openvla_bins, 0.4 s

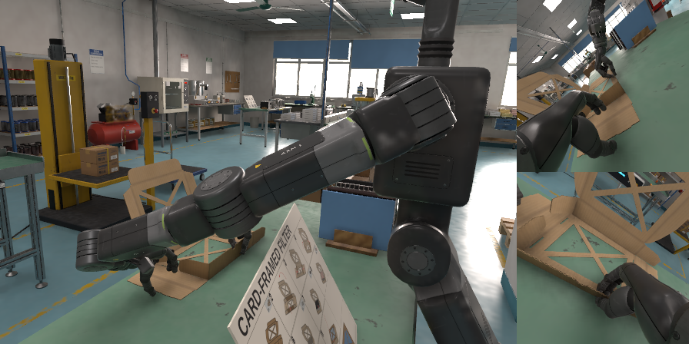R -54 236 1102, 5 100 6, -87 1 50, 0, tips 15 39 123, 24 49 123, 5 51 122, -10 42 56, -21 41 51. L -234 260 888, 13 83 55, -43 54 -72, 60, tips 15 -9 124, 24 -84 126, 6 -84 125, -10 -40 66, -21 -39 60. Base. Camera 502, 4 -97 -23

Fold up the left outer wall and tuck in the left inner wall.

126 106 124 118 132 109 0 128 128 128 128 128 128 128 128 128 128 128 128 128 128 128 129 130 131 128 130 128 159 128 128 128 128 128 128 128 128 128 128 128 128 128 128 128 128 128 128
